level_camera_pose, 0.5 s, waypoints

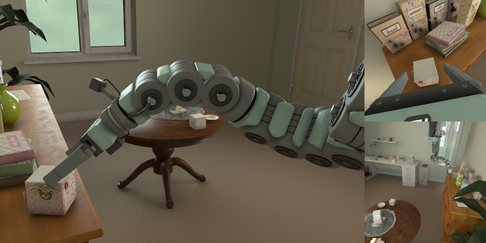R -243 325 641, -75 66 3, 3 0 100, 110. Base. Camera 1233, 1 33 95, 100 -3 0
R439581410425566503503500600110 B500500500

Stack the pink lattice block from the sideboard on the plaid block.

R430597410424565503503500600095
